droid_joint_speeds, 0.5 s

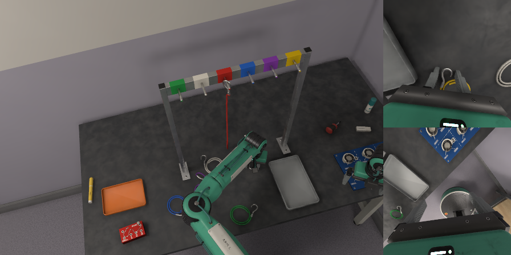R joints 110 6 -89 78 -71 97 -107, 573 74 225, 0 0 -100, 0 -100 0, 110. L joints 97 61 -103 83 94 -84 29, 631 482 12, -1 1 -100, -13 99 1, 40. Torso joints 443. Camera -51 358 1365, 48 28 -83, 37 -92 -10

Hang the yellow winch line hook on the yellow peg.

[0.00, 0.00, 0.00, 0.00, 0.00, 0.00, 0.00, 0.00, 0.00, 0.00, 0.00, 0.00, 0.00, 0.00, 0.00, 1.00, 0.000]
